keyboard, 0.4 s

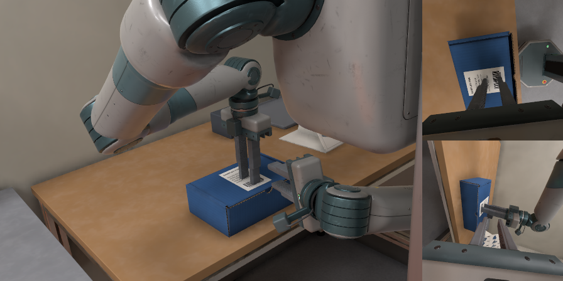R 90 457 877, -30 20 93, -13 -98 17, 30. L 38 531 1031, -1 100 1, 60 1 -80, 30. Base. Camera 1402, -4 38 92, 99 10 0

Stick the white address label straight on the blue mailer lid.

L> a2 r39 s5
